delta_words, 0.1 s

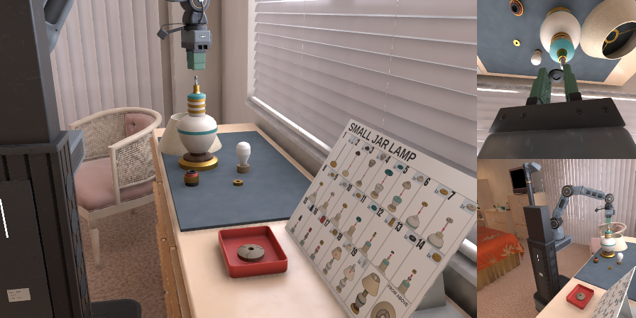R -129 160 1331, 0 100 0, -52 0 86, 24. Base. Camera 498, 0 33 94, 100 0 0

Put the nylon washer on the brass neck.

R left 2 down 7 away 12 tipaway 0 close 3
